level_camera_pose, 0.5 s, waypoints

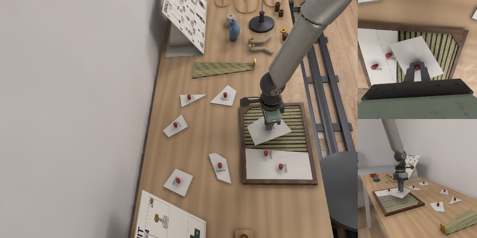R 159 988 666, -1 100 0, -6 0 100, 14. Base. Camera 1062, -14 80 59, 99 17 0
R540747416499600500494500600014 B500500500

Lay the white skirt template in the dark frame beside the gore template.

R556751408500600500541500591000 B500499500
